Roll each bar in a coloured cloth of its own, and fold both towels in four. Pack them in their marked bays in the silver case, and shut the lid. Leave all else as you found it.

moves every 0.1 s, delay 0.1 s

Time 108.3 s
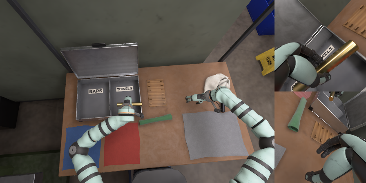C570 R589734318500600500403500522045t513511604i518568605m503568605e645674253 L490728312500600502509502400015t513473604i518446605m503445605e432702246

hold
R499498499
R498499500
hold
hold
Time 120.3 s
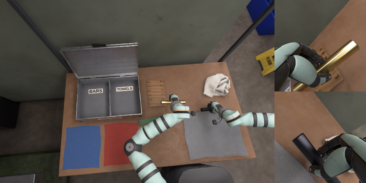C570 R620747311500600500486500599017t513525604i518554605m503555605e690672270 L556728316500600502509502400015t513474604i519446605m503445605e498702250

R498497499501504499500t501514496
hold
Rt501515495
R500496498500500500500
hold
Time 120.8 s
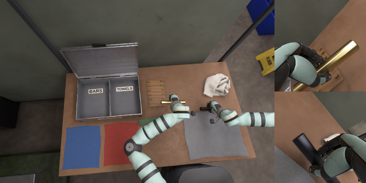C570 R619747311500600500491500600017t513524604i518554605m503555605e688672271 L556728316500600502509502400015t513474604i519446605m503445605e498702250

hold
B499503500
Lt501485495i498513496m501503499 B496509500
B494516500
B491522500
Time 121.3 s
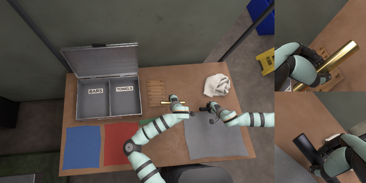C570 R618748310500600500491500600017t513525604i518554605m503555605e686672270 L554728315499600502509502400015t513474604i518446605m503445605e496702249

B489528499
Lt501486496i499512496 B487534499
B484540500
Lt501487496i500511496 B482545500
Lm500502499 B481549499
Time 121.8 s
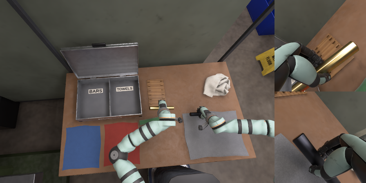C570 R599748301500600500491500600017t513525604i518554605m503555605e670672262 L536728306499600502509502400015t512474604i516446605m504446605e480702241

Lt502488496i500510496 B479553499
B477557500
B476560500
Lt502485495i500512496m500503499 B475563499
Lt502482493i500514495m500504498 B475565499
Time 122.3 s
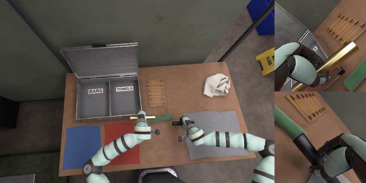C570 R570747286500600500491500600017t513525604i518554605m503555605e641672247 L506728291500600502508502400016t513474604i517446605m504445605e451702226

Lt502481493i500515495 B474565500
R500497499 Lt502480493i500516495m500505499 B474565500
Li500517494 B474566499
B474565499
Lt503482493i499515494 B475563499
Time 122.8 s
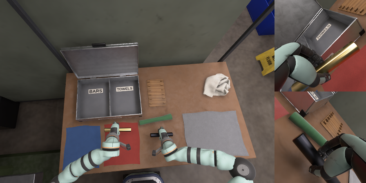C570 R535747268500600500492500600017t513525604i518554605m503555605e606672229 L471728273500600502508502400015t512473604i517447605m504446605e416702209

Lt503485495i499513496m500504499 B476561500
Lt503487496i500511497m500503499 B477559500
Lt502488496i500510497m501502499 B478555499
Lt501490497i500509497m501501499 B480551499
Lt501491497 B482547500
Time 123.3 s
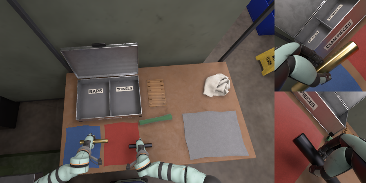C570 R503747253501600500492500600017t513525604i518554605m503555605e574672213 L440728258500600502508502400015t513474604i517446606m504446605e384702193

Lt501492498i500508498m500501500 B483542500
Rt501516495m500492497 Lt501490497i500509497 B485537499
Lt501487496i500510496m500502499 B488531499
B490525500
Lt502488496i500510497 B493518500
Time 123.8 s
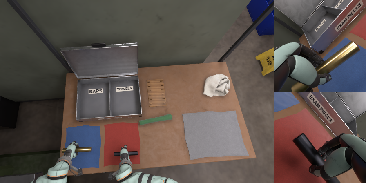C570 R485747243501600500492500600017t513525604i518554605m503555605e553672202 L421728248500600502508502400016t513475604i517447605m504446605e363702183

Lt502485495i500511496 B495512500
Lt503482494i500513496m500504499 B498506500
Li499514495
Rt501515495i500492498
Lt502483494
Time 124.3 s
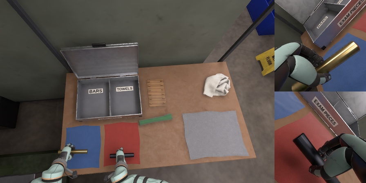C570 R479747241500600500492500600017t513525604i518554605m503555605e547672200 L416728246500600502508502400015t513474604i518447605m504446605e357702180

Lt502484495i500513496
Lt502485495m499503499
Rt501514496i499492498 Li500512496
Lt502487496i499511496m500502499
Lt502488496m500502499
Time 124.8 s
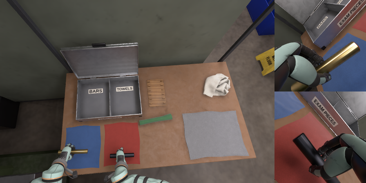C570 R479747241500600500492500600017t513525604i518554605m503555605e547672200 L416728246500600502508502400015t513474604i518447605m504446605e357702180

Rt500512497i500493498m501493497 Li499510497
Lt502488497
R500497499t500512497i500494498m500494497 L500498498t502487496
R500497501t500511496i500495498m500494497 L500500498500500499500
R499497504500499498500t500511497 L501505498500499498500
